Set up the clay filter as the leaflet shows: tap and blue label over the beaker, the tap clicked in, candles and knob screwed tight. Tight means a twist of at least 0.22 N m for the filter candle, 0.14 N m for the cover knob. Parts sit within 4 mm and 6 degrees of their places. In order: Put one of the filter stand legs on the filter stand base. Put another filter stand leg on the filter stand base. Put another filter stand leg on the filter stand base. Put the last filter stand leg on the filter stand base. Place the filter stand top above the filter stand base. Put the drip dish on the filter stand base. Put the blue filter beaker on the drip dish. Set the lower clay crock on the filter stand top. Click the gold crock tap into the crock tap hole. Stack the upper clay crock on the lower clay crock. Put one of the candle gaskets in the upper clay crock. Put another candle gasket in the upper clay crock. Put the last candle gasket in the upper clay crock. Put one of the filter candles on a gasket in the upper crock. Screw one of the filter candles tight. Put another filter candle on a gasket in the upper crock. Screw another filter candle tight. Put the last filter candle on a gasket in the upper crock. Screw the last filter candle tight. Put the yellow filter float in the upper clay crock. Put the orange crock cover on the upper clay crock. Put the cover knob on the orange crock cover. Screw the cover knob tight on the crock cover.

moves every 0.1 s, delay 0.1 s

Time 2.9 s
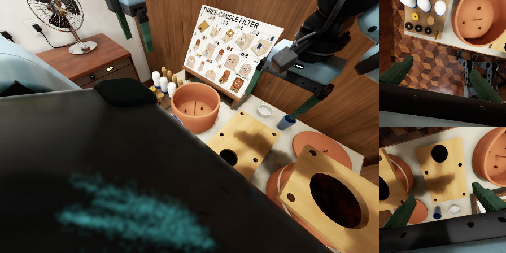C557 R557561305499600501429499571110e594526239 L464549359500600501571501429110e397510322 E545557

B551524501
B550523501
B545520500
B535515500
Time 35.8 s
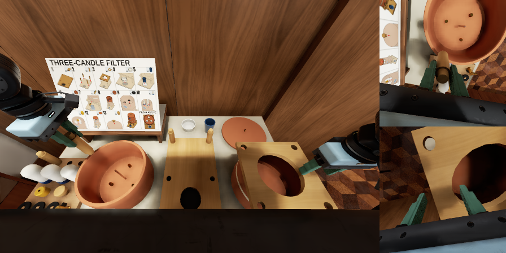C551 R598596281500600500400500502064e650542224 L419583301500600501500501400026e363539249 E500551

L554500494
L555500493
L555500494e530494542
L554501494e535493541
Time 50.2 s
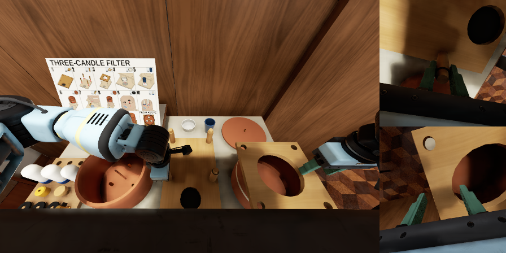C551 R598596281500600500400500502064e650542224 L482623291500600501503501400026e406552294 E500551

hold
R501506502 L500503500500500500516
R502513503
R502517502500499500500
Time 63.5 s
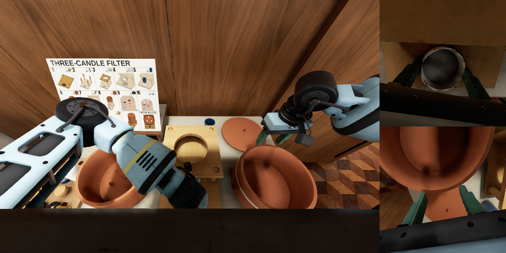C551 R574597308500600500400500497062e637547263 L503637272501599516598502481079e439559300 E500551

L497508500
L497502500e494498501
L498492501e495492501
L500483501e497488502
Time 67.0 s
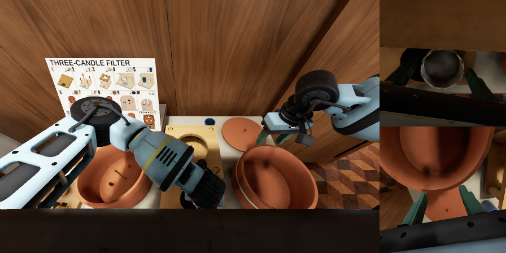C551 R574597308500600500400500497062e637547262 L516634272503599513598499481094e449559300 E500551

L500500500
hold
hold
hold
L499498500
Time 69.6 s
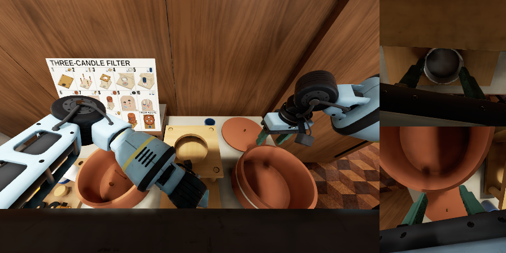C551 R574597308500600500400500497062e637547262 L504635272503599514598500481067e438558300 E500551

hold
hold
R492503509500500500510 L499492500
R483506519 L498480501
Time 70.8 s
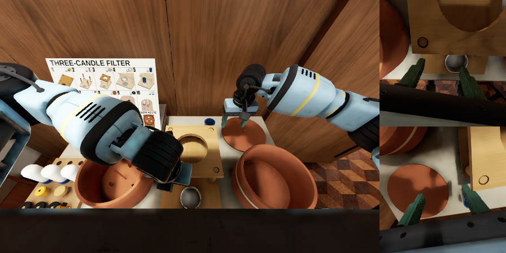C551 R548606337500600500400500499072e609553289 L489606281502599510598500480067e415538298 E500551

R470524534 L454491528
R473528531 L454491528498501501500
R478527524 L454493528497501501500
R484520518501501500500 L454492528497501501500
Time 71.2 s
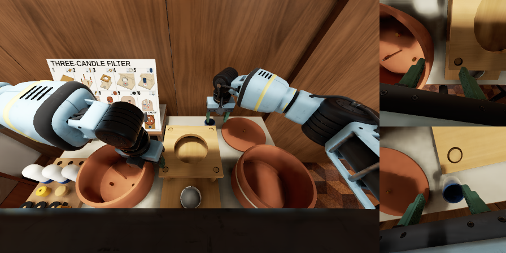C551 R535617352500600499400500500072e588557297 L469602293502600506598500479067e392535286 E500551

R493511510 L455492528498501501500
R498504504 L457492526498501501500e477497476
L465494521498500501500
L474496516498500501500
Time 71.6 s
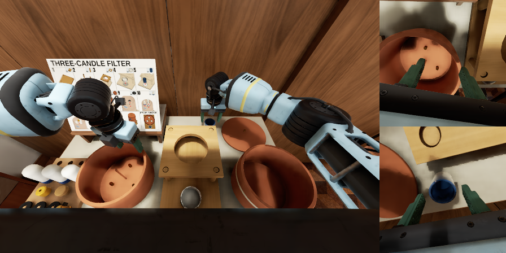C551 R530623357500600500400500501072e580560298 L449599305501600501597499477067e379535274 E500551

R501499500 L485498509
L496499503
hold
L501500500
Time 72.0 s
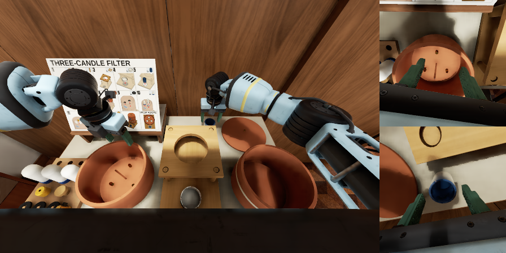C551 R531622357499600500400499501072e580559298 L442597310501600499597499477067e376535270 E500551

R500501500
R500506501
R500512502
R501516502
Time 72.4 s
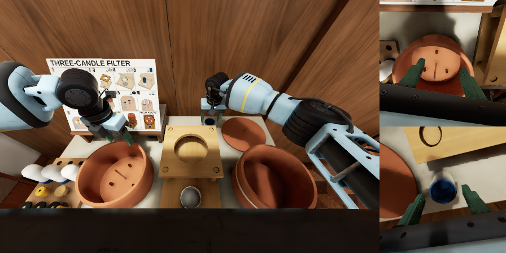C551 R530624357499600500400499501072e579561298 L442597310500600500597500477067e376535271 E500551

R501518502
R500515501
R499510500
R500505500
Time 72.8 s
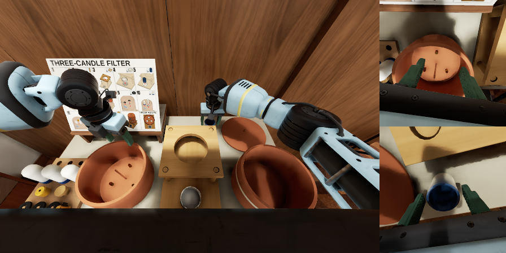C551 R531631358499600500400499501072e577563297 L442597310500600500597500477067e376535270 E500551

R500502500
hold
R500500500500500500472
hold
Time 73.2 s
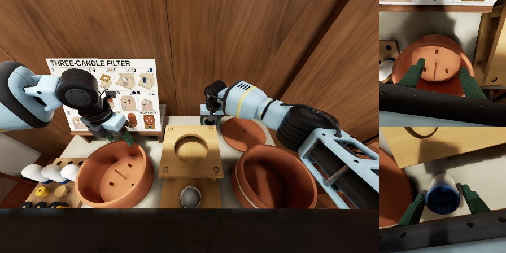C551 R531632358499600500400499501072e577564297 L442597310500600500597500477067e376535271 E500551

hold
hold
R500498500
R500491500
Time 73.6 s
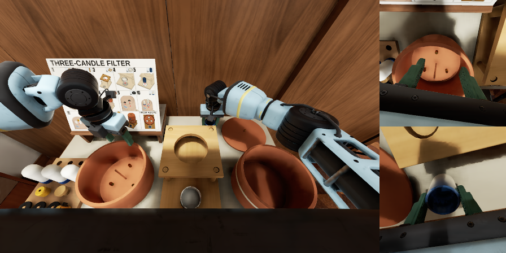C551 R531632358499600500400499501057e577564297 L442597310500600500597500477067e376534270 E500551

R500481500
R499468498
R498457495
R498449494
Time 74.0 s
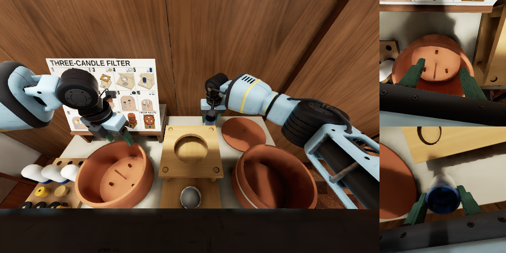C551 R530621357499600501400499501057e579560298 L442597310500600500597500477067e376535270 E500551

R498448492
R496452488
R494460481
R491474470
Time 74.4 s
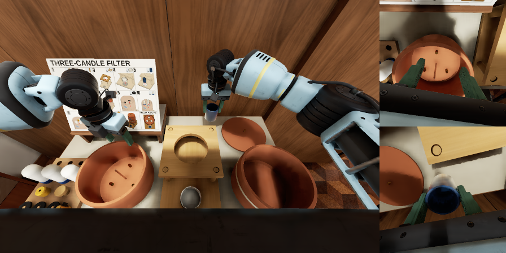C551 R529600352500600501400500501057e584550298 L442597310500600500597500477067e376535270 E500551

R488487459
R486495452
R485499448
R484501447
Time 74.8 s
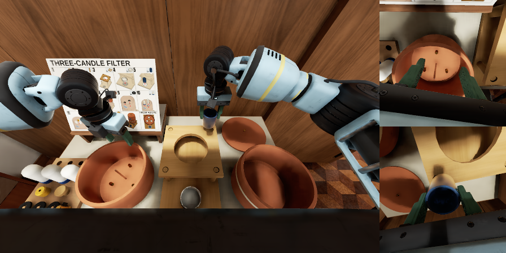C551 R523594331500600501400500501057e592548297 L442597310500600500597500477067e376535270 E500551

R484500447
R484500447e500501500
R484501447e495500502
R484501447
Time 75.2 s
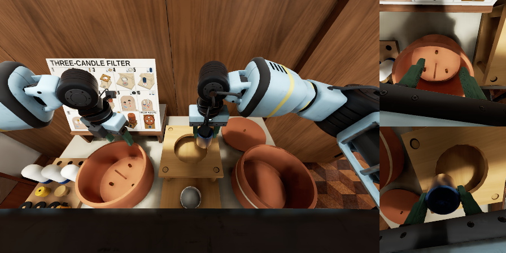C551 R516594308500600501400500501057e592548296 L442597310500600500597500477067e376534270 E500551

R484500447
R483499447
R484501447
R485506451
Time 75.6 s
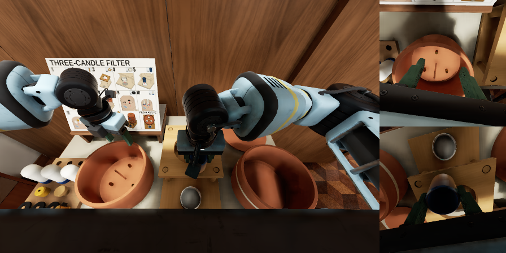C551 R510594287500600501400500501057e587549298 L442597310500600500597500477067e376534270 E500551

R487512457
R491523469500500501500
R494534483500500501500
R497540495
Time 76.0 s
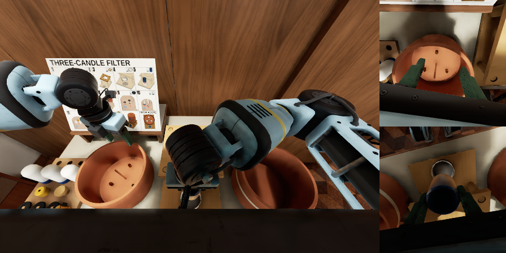C551 R505602271500600501400500501057e577554299 L442597310500600500597500477067e376534270 E500551

R499541502
R501534504
R501525504
R500513503
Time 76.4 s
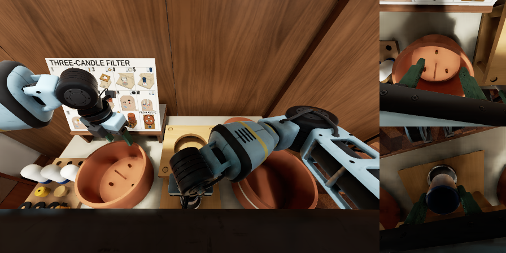C551 R505618271500600501400500501057e577564297 L442597309500600500597500477067e376534270 E500551

hold
hold
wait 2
R500503499
R501507498
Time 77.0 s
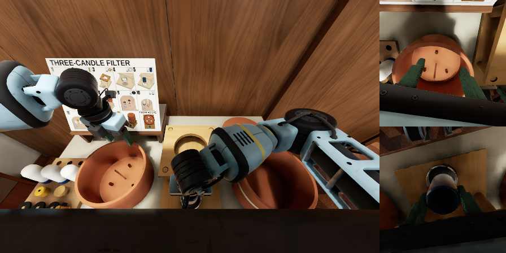C551 R504620272500600501400500501057e578565297 L442597310500600500597500477067e376534270 E500551

R501511498
R501513498
R501513498
R500512499
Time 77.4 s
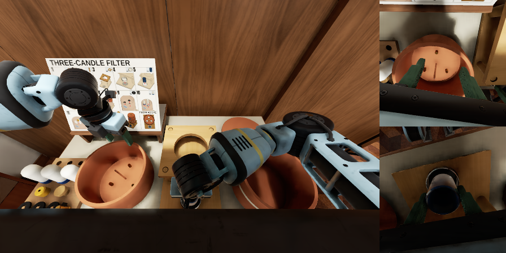C551 R505625271500600501400500501057e578568296 L442597310500600500597500477067e376534270 E500551

R500510500
R500507500
hold
hold
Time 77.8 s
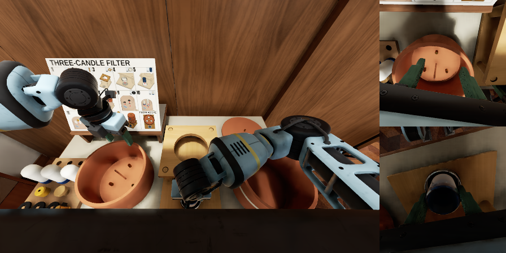C551 R505629271500600501400500501057e578570295 L442597310500600500597500477067e376534270 E500551

R500501500500500500515
hold
hold
hold
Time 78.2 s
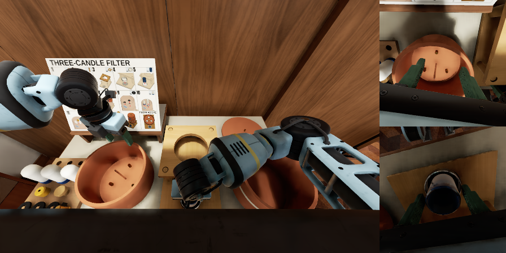C551 R505630271500600501400500501072e578570295 L442597309500600500597500477067e376534270 E500551

R500499500
R500490500
R500479500
R500468500
R500459500500500500462
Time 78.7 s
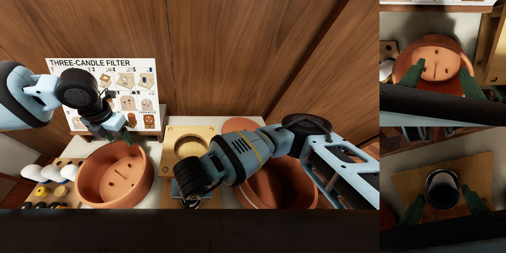C551 R505623271500600501400500501072e578566296 L442597310500600500597500477067e376534270 E500551

R500454500
R500455500
R500472500e498480504 Le500504500
R501491500 Le499511500
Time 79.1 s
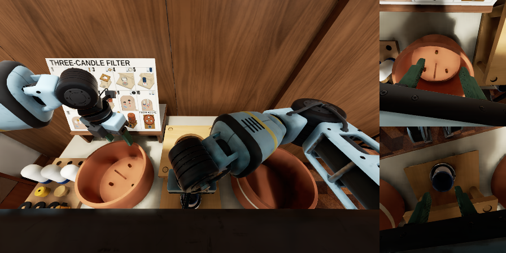C551 R505606271499600501400499501039e577558299 L442597310500600500597500477067e376534270 E500551

Le499515500
Le498516499
L500500500501500500467e500515500
R506492501 L506501498e503512504
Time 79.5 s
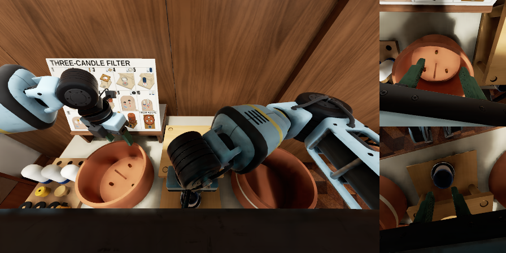C551 R505604271500600501400500501034e577555299 L442597310500600500597500477067e376540270 E500551

R515477503 L517501495500499500500
R528472506500499500500 L531501493500498500500
R540479509 L541501490500497500500
R546487512499499500500 L546502487499496500500
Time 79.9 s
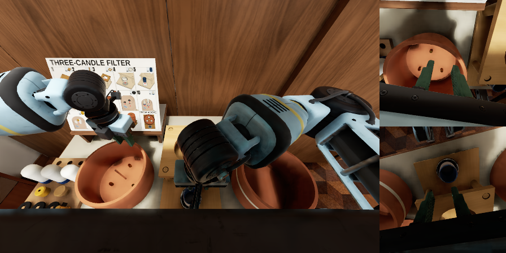C551 R512595272500600501400500500034e584550298 L450597308500600500598500479034e380543275 E500551

R547491516 L548502487499496500500
R546495519500499499500 L548502487500496500500e537499528
R546498520500499499500 L547502487500497500500
R547500519 L547502487500497500500
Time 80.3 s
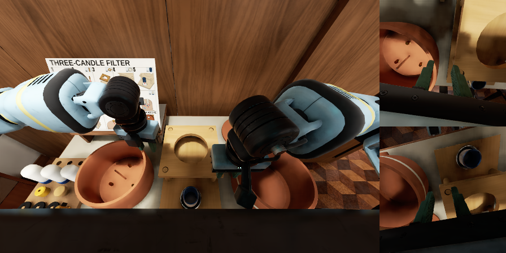C551 R532591279499600501400499499034e608548289 L470598302500600500599500485034e395544288 E500551

R549501517500499500500 L548503487500496500500
R550500514 L548502487500496499500
R550500510500499499500 L548502487500496499500e546500515
R550500505500499499500 L547502488500497500500
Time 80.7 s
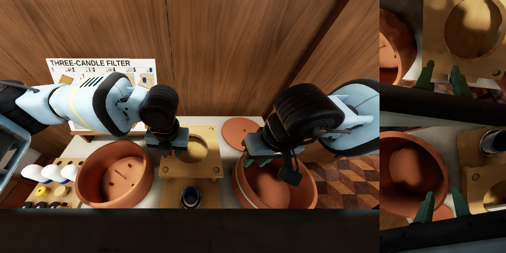C551 R554591286499600500400499498034e629549272 L491599296500600500600500490034e414546297 E500551

R551500500 L547502488500497500500
R551500496500499500500 L548503487499496499500
R551500493 L548502487500496499500
R550501493500499499500 L547502487500497500500
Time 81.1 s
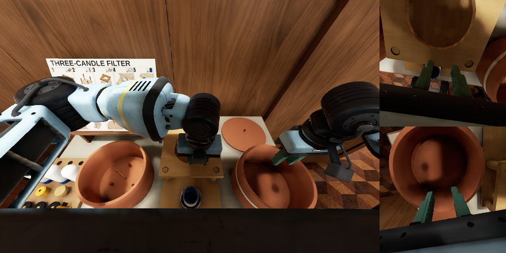C551 R579592286499600500400499496034e646546243 L515601290500600499600500497034e442547302 E500551

R550501495 L547502487500497500500e549499496
R544507497500499500500 L547502488500496499500e548498493
R534515499500499500500 L547502488500496499500
R522521500 L541502489500497499500
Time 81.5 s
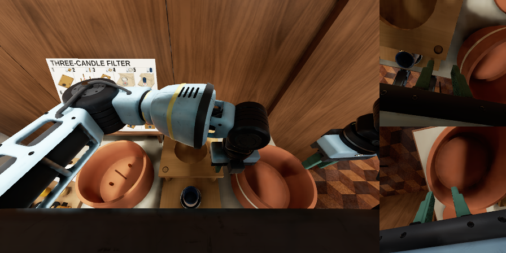C551 R600594284499600500400499495034e650542224 L536602284500600500600500503034e464547298 E500551

R510524500 L531502492501498500500
R503518500 L519501495e518506493
R500507500 L507500498500499499500
hold
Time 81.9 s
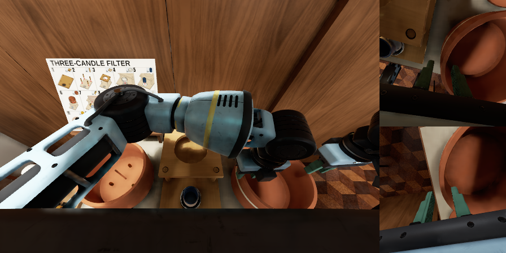C551 R604602284499600500400499494034e650542222 L548602281499600500600501505034e473548295 E500551

hold
R500501500 L500501501
R501507501 L500507501
R500513501 L499513502
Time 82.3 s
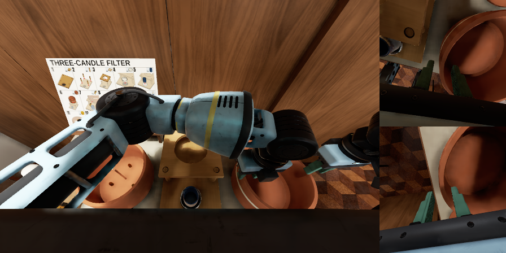C551 R604602284500600500400500494034e650542222 L548602281500600500600500506034e473549295 E500551

R500516501 L499517503
R500517501 L499519502
R500515500 L500516500
R500511499 L500512500
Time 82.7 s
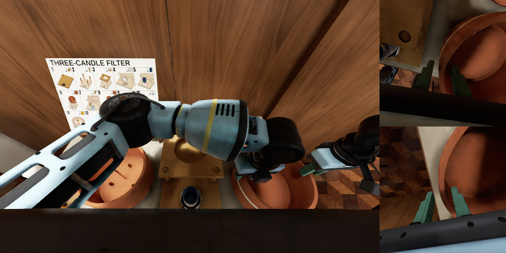C551 R604609285500600500400500494034e650544223 L548609282500600500600500506034e472553295 E500551

R500505500 L500506500
hold
R500500500
R500500500500499500466 L500500500500500500466
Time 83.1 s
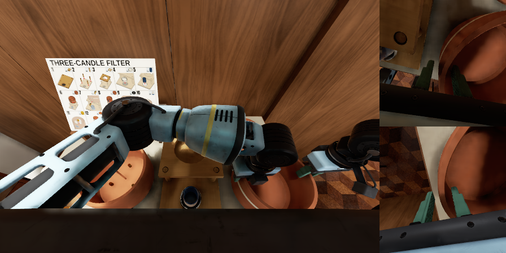C551 R604612285500600500400500495034e650544224 L548612282500600500600500506034e472554295 E500551

hold
hold
hold
hold
